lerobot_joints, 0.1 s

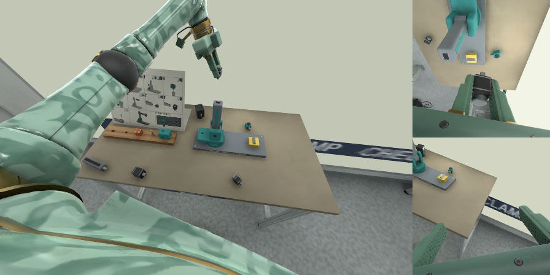R joints 143 18 98 127 32 133 122, 290 -470 353, 77 40 -50, 61 -69 38, 110. L joints 89 23 -54 53 131 -125 164, 612 170 327, 1 -43 -90, 100 0 1, 23. Torso joints 371. Base. Head 21 52. Camera 125 27 580, 57 22 -79, 36 -93 0
{"right_j1.pos": 142.6, "right_j2.pos": 18.1, "right_j3.pos": 97.8, "right_j4.pos": 126.5, "right_j5.pos": 31.5, "right_j6.pos": 132.8, "right_j7.pos": 122.2, "right_grip.pos": 100, "left_j1.pos": 89.2, "left_j2.pos": 23.1, "left_j3.pos": -53.6, "left_j4.pos": 53.5, "left_j5.pos": 131.5, "left_j6.pos": -125.5, "left_j7.pos": 164.3, "left_grip.pos": 21, "t1.pos": 370.8, "forward.pos": 0.0, "left.pos": 0.0, "turn_left.pos": 0.0, "pan.pos": 21.0, "tilt.pos": 52.1}

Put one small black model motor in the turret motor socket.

{"right_j1.pos": 142.9, "right_j2.pos": 18.5, "right_j3.pos": 97.7, "right_j4.pos": 126.4, "right_j5.pos": 31.3, "right_j6.pos": 132.7, "right_j7.pos": 122.0, "right_grip.pos": 100, "left_j1.pos": 89.1, "left_j2.pos": 23.4, "left_j3.pos": -53.7, "left_j4.pos": 54.4, "left_j5.pos": 131.7, "left_j6.pos": -125.4, "left_j7.pos": 164.9, "left_grip.pos": 17, "t1.pos": 370.8, "forward.pos": -7.9, "left.pos": -13.4, "turn_left.pos": 2.5, "pan.pos": 21.0, "tilt.pos": 52.1}
